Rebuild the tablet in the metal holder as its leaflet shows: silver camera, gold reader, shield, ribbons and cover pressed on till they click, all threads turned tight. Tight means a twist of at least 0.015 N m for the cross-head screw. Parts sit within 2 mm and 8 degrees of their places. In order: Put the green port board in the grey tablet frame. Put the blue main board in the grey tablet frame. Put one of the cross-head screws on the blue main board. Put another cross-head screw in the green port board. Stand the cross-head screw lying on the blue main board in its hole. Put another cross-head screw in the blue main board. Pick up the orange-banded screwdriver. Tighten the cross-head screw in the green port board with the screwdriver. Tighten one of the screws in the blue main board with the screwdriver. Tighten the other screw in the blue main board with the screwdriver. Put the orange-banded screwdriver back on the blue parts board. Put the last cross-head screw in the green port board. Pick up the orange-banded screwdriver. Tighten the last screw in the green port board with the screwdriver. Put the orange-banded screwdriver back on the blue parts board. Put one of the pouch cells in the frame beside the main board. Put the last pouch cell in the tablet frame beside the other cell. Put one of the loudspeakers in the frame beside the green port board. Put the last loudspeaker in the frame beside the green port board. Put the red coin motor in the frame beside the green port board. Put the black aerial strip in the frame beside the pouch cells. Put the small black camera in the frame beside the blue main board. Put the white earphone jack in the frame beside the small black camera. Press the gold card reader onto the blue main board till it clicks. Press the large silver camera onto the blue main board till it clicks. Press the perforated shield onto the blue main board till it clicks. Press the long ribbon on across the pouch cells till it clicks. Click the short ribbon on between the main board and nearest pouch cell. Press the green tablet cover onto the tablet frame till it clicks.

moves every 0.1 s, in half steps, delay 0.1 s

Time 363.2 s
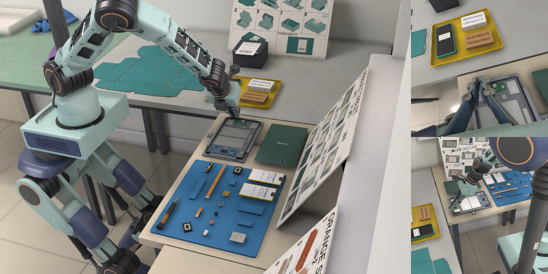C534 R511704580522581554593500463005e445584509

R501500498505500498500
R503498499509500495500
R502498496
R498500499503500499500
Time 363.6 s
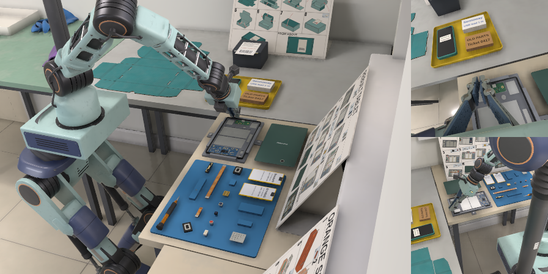C534 R511704580523579557593499463005e444587505

R498500499
hold
hold
hold
R499500497
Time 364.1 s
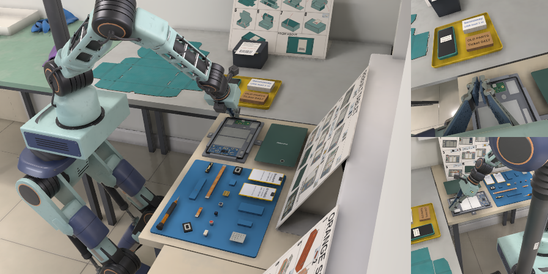C534 R511704579523579557593499463005e444587504

hold
R498502499
hold
R500502500
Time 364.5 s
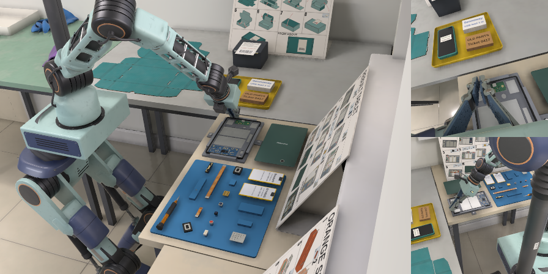C534 R511704579523579557593499463005e444587504

hold
hold
hold
hold
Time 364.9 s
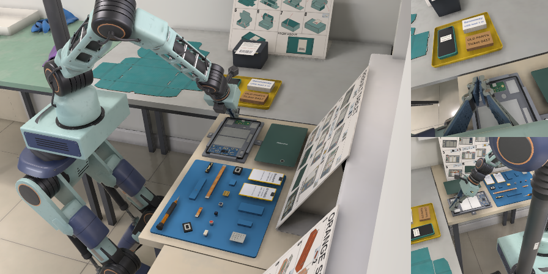C534 R511704579523579557593499463002e444587504

hold
hold
hold
R499500502
hold
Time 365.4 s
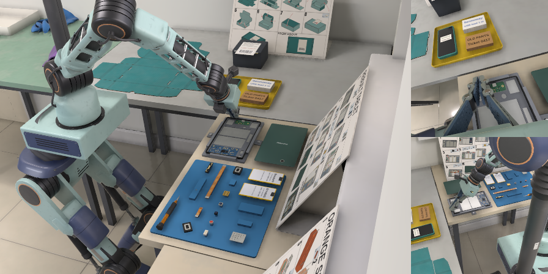C534 R511704579523579557593499463002e444587504

hold
hold
hold
hold
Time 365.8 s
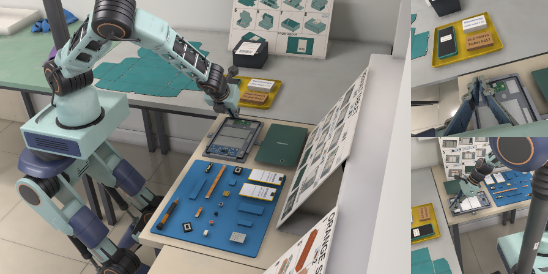C534 R511704579523579557593499463004e444587504

hold
hold
hold
R500500500
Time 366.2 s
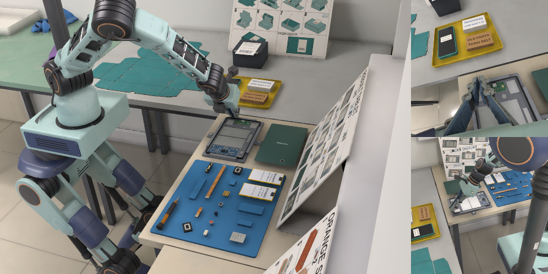C534 R511704579523579557593499463004e444587504

R500498500
R500496500
R502494501
hold
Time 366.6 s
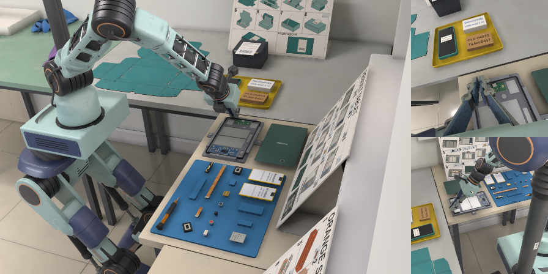C534 R510704579523579557593499463005e443586504

hold
hold
R499500502496484503500
R500500504493470505500
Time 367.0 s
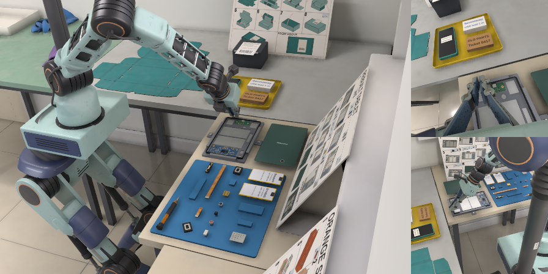C534 R510703580520579558594500467005e444586505

R503500504493464505500
R503498504493462505500
R501498503492464507500
R502500505493466505500
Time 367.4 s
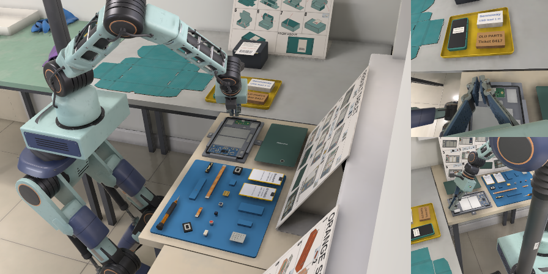C534 R511703581500583556600503494005e451589511

R501502503496478503500
hold
R500502500
hold
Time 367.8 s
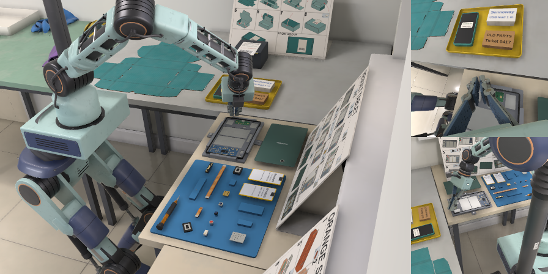C534 R511703581494584554600505504005e453591512

hold
hold
R500502500
R500504500502500501500
hold
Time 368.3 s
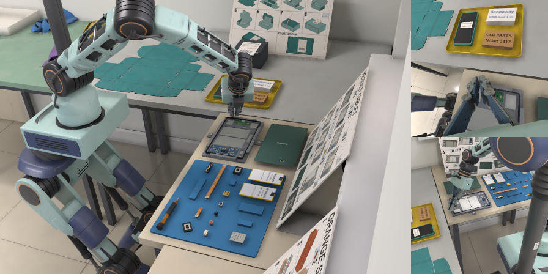C534 R511704581494583555600505504005e454591512

R500502500
hold
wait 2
R500500500501500498500
hold
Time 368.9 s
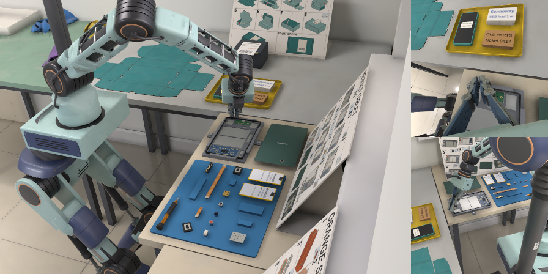C534 R511704581494583555600505504005e454592512

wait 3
R500502500
R500504500
R500504500
hold
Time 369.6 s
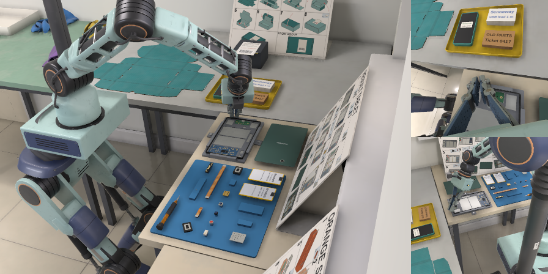C534 R511704581494583555600504504005e454592511

hold
hold
R500500500
R500498500
R500494500
R500492500
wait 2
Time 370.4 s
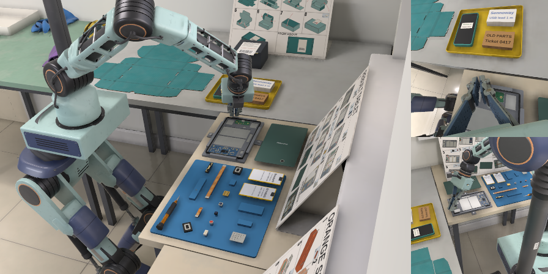C534 R511703581494583555600504504005e453591511

hold
R500500500501512498500
R500500500499524497500
R498500499497526496500
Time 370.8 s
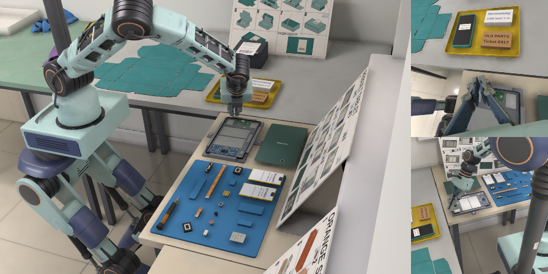C534 R511703581500583556600503495005e451589511

R499500497496528498500
R499500497498528499500
R499500497499524497500
R500502500499514497500
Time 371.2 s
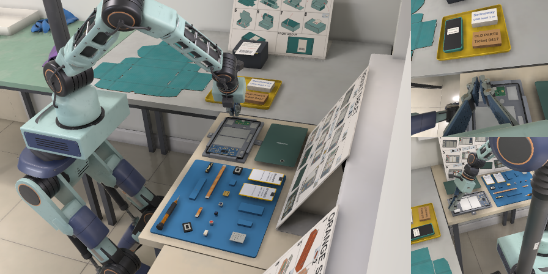C534 R511703580513584553597501475005e447584512

R499500502500506500500
hold
hold
R500502500
hold
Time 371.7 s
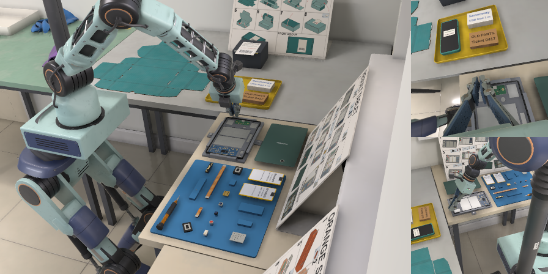C534 R511703581514584552596501472005e447583513

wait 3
R502500501
R502502501
R500504500
R500504500
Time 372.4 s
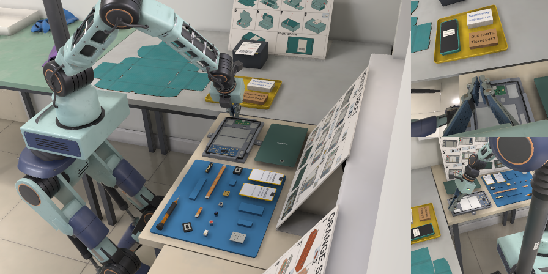C534 R511704581514584553596501472005e447584513

hold
hold
hold
R500500500497500501500
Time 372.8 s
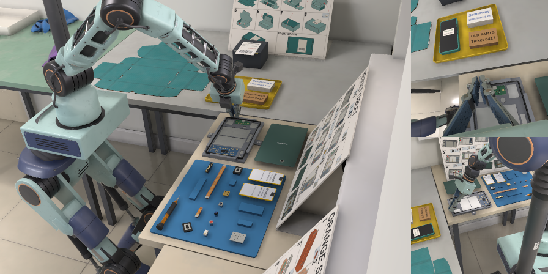C534 R511704581514584553596501472005e447584513

R500502500
hold
hold
R501498498
R503498499
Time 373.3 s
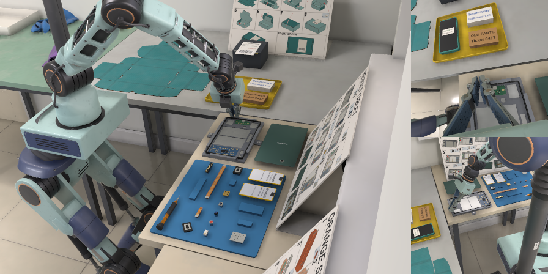C534 R511704581514585552596501472005e447583514

R504498500
hold
hold
hold
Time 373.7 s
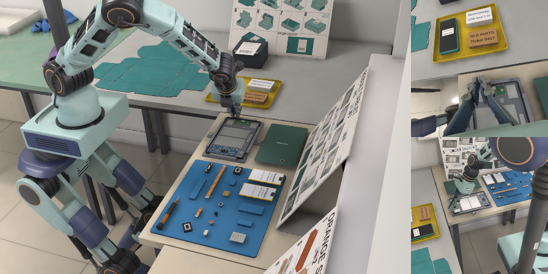C534 R512704581514585552596501472005e447583514

R500500500499492502500
R500500500501484503500
R499502502503482504500
R497500501504482502500
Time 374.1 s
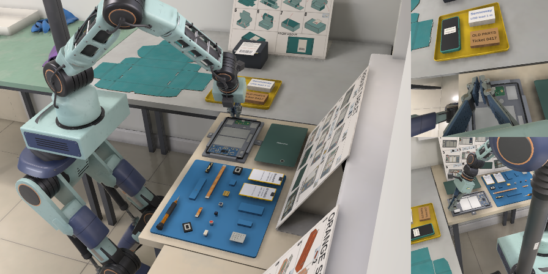C534 R512704581509585553598503480005e449586513

R499500502
R500500500
hold
hold
hold
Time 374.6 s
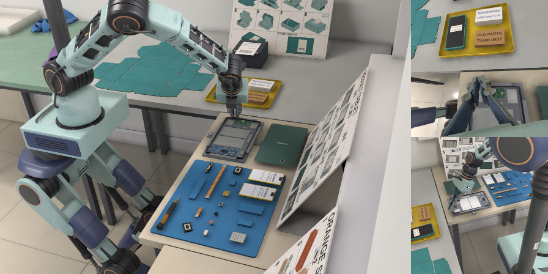C534 R511704581505584554599503486005e450587512

hold
R501500498
R501500498506498501500
R501500498511498501500
R501500498507500499500
hold
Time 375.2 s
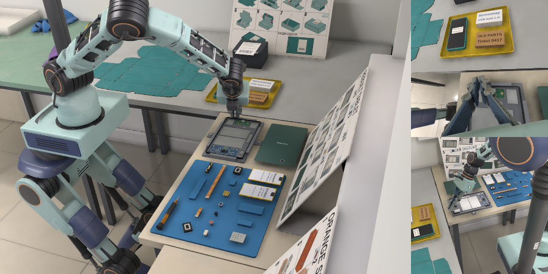C534 R512704580504581558599504487005e450590508

hold
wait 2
R499502502
hold
R500502500
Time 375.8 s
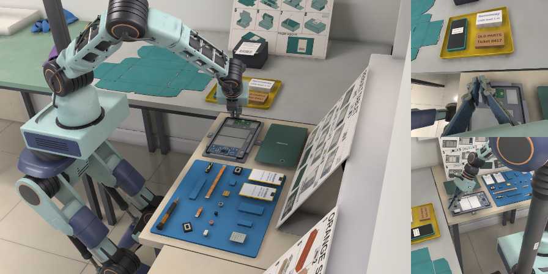C534 R512704581505581558599504487005e450590508

R501502498
R500504500
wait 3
R500502500
R500500500
R501500498497500501500
R501500498493500501500
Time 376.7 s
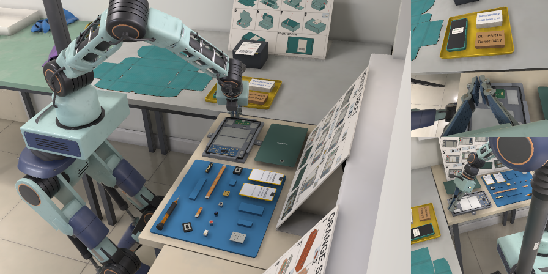C534 R512704581505582558599504487005e450590509

hold
R500502500
R498504499
hold
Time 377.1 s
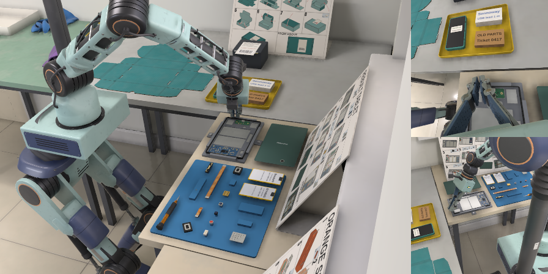C534 R512704580505583556599503487005e450589510

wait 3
R500504500
R501506498
hold
hold
R501506498
hold
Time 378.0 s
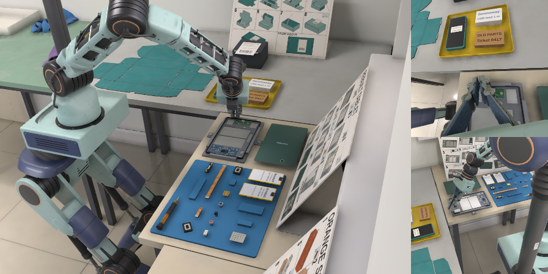C534 R512704580505583556599503487005e450589510

hold
hold
R502506496
hold
R502508496
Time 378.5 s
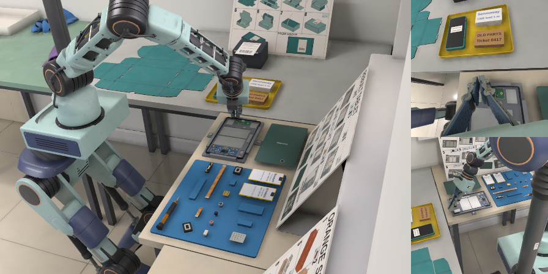C534 R512704580505583556599504487004e451589510

hold
R502506496
hold
hold
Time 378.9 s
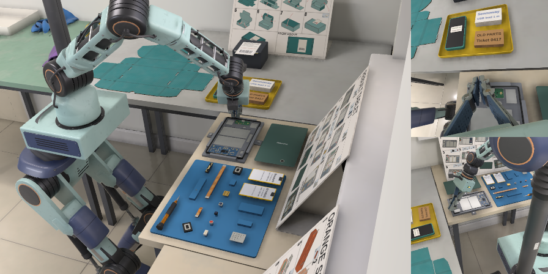C534 R512704580504583556599504487003e451589510

hold
R501506498
R498504499
hold
R498502499
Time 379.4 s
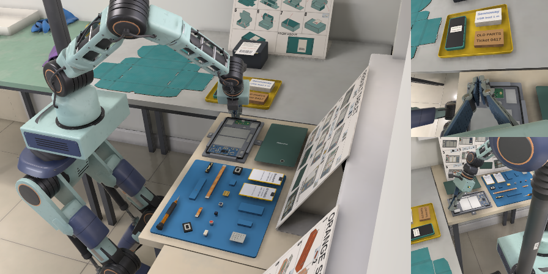C534 R512704580505583556599503487002e450589510

R498500499
R498498499
R500494500
hold
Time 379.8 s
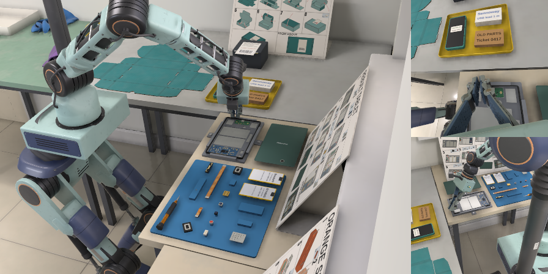C534 R512704580504583556599504487005e450588510

R500496500
R500498500
hold
hold
R500494500500510500500
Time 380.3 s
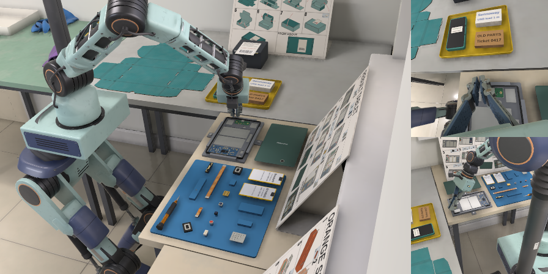C534 R512703580504583556599504487005e450588511

R500488500503524499500
R498490499503540499500
R498496499503552499500
R499500502498556499500
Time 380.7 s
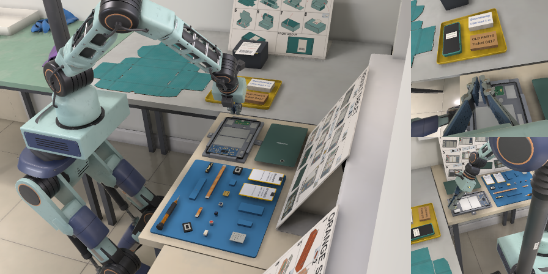C534 R512701580517582554593504465005e444582511

R498502499492554503500
R499504502486544511500
R503502504481536515500e499448626
R505500504478534518500e497458634
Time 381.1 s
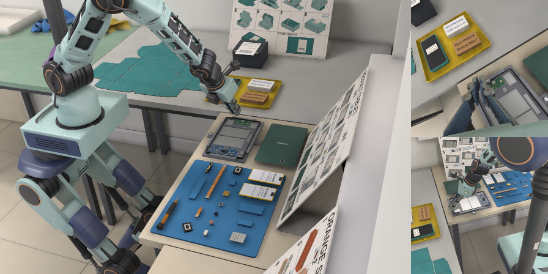C534 R512702580531587539574504433005e442572529

R504500502479534521500
R505500503480534523500e498488615
R506500501481538526500
R505500498480546528500
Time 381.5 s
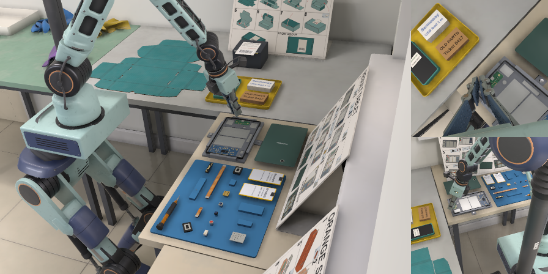C534 R513702581524595519553504416005e442569553

R505502498485552522500
R504502497490556511500
R500500496496556498500
R497500496498556486500
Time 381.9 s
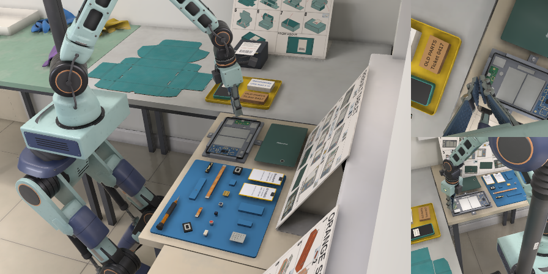C534 R514702581516599504516501401005e442570567

R495500496497552474500
R493500497495546469500
R492500498492540467500
R493500501488536470500e443518612
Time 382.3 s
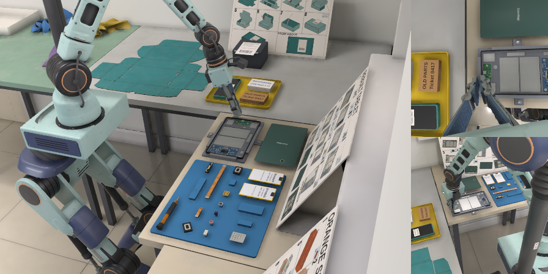C534 R513702580534594493478500402005e431569583

R495500502487534472500
R496502500485536471500e430560639
R496500505483540467500
R498496504481544471500
